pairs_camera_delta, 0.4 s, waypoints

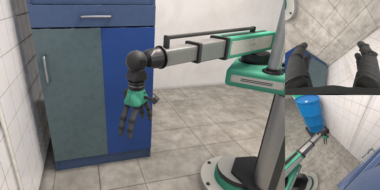R -23 112 850, -1 92 40, -51 34 -79, 126, tips 18 -74 147, 18 74 147, -18 74 147, -18 -74 147. Camera 1156, 1 -92 -40

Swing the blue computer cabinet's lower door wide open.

position x=-39 y=-14 z=+29 rotation rx=+2.9 ry=+1.1 rz=+3.4 grip=-22 thumb thumb_x=+0 thumb_y=+15 thumb_z=+0 index index_x=+0 index_y=-16 index_z=+0 middle middle_x=+0 middle_y=-16 middle_z=+0 ring ring_x=+0 ring_y=+16 ring_z=+0
